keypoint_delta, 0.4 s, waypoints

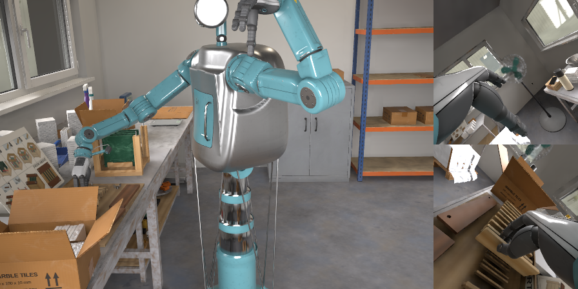R -509 587 1441, -1 100 -8, -8 -8 -99, 4, tips 15 37 124, 24 56 125, 7 57 125. L 61 35 959, -25 86 -45, 29 51 81, 96, tips 15 12 123, 21 -106 124, 4 -106 125. Base. Camera 666, -1 27 96, 100 3 0

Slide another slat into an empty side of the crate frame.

R524421625492499507493501516t501513496i499493497m499494497 L500500500t500500500 B500500500
